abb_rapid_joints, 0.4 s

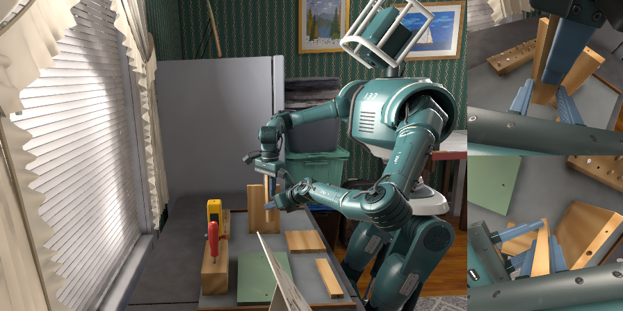R joints 75 17 -86 94 -104 91 -138, 432 -13 937, 0 1 -100, 56 -83 0, 14. L joints 45 42 -83 115 17 -28 40, 426 -4 896, 49 -71 -50, -82 -57 0, 38. Torso joints 445. Base. Camera 555 1122 1351, 0 -97 -23, -100 1 -4
T_ROB_R: MoveAbsJ [75.3,17.2,-85.6,94.5,-104.1,90.5,-137.8], vmax, fine, tool0;
T_ROB_R: g_MoveTo 14.3;
T_ROB_L: MoveAbsJ [45.2,42.4,-82.9,115.2,16.7,-28.4,39.7], vmax, fine, tool0;
T_ROB_L: g_MoveTo 37.8;
Set_torso [444.7];
Set_base [0.0,0.0,0.0];

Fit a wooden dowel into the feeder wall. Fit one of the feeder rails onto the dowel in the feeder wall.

T_ROB_R: g_MoveTo 0.1;
T_ROB_L: MoveAbsJ [45.2,42.9,-82.8,115.8,16.8,-28.5,39.7], vmax, fine, tool0;
T_ROB_L: g_MoveTo 52.5;
Set_base [-0.1,-0.1,0.0];
